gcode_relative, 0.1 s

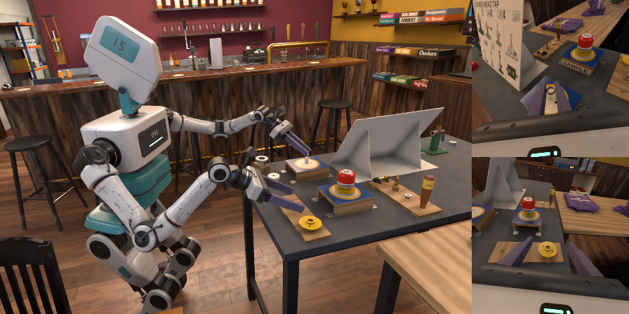R 696 -158 126, 80 33 -50, 38 -92 0, 93. L 716 249 113, 79 -23 -57, -28 -96 0, 22. Base. Camera 745 -932 618, -26 88 -41, 96 26 -6

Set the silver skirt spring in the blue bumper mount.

T2 G91 G1 X0.4 Y1.1 Z-1.5 A0.0 B0.0 C0.0 S18.2
